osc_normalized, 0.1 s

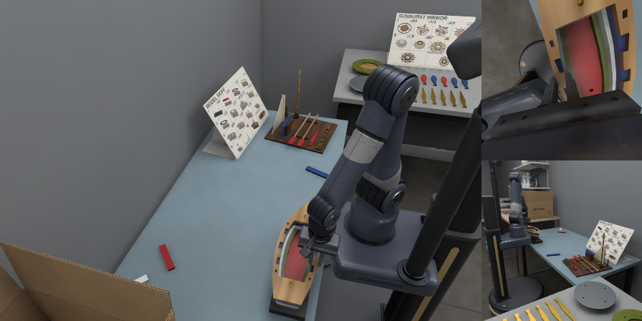R 218 181 871, 0 0 -100, 100 -9 0, 17. Base. Camera 238 832 1788, 23 -74 -64, -97 -26 -4

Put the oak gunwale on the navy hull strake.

[0.000, 0.000, 0.000, 0.000, 0.000, 0.000, 0.23, 0.000, 0.000, 0.000]
